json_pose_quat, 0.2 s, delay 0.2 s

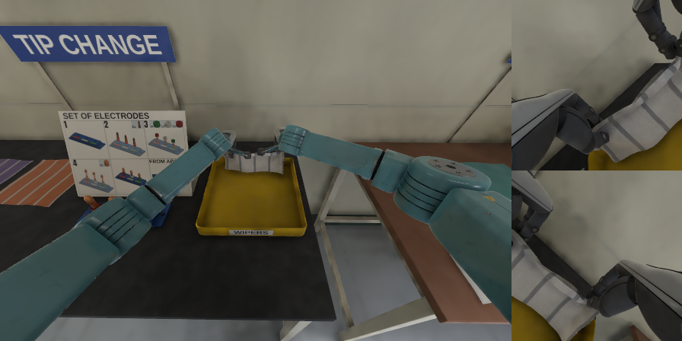R 713 -86 123, 33 -1 -94, 94 -1 33, 0, tips 15 41 124, 22 50 126, 6 50 124. L 725 90 103, 33 0 -94, -94 1 -33, 0, tips 15 -31 124, 22 -45 124, 4 -46 124. Base. Head 0 43. Camera 156 0 536, 73 0 -68, 0 -100 0
{"right": {"position": [0.713, -0.086, 0.123], "rotation": [0.120, 0.701, 0.693, 0.118], "gripper": 0.000, "thumb": [0.015, 0.041, 0.124], "index": [0.022, 0.050, 0.126], "middle": [0.006, 0.050, 0.124]}, "left": {"position": [0.725, 0.090, 0.103], "rotation": [0.119, -0.693, 0.701, -0.119], "gripper": 0.000, "thumb": [0.015, -0.031, 0.124], "index": [0.022, -0.045, 0.124], "middle": [0.004, -0.046, 0.124]}, "base": [0.000, 0.000, 0.000], "head": [-0.002, 0.751]}

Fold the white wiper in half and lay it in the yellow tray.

{"right": {"position": [0.675, -0.085, 0.094], "rotation": [0.125, 0.700, 0.692, 0.123], "thumb": [0.021, 0.079, 0.101], "index": [0.018, 0.022, 0.109], "middle": [0.005, 0.038, 0.117]}, "left": {"position": [0.693, 0.091, 0.081], "rotation": [0.125, -0.692, 0.700, -0.125], "thumb": [0.016, -0.043, 0.120], "index": [0.020, -0.038, 0.121], "middle": [0.004, -0.044, 0.123]}}
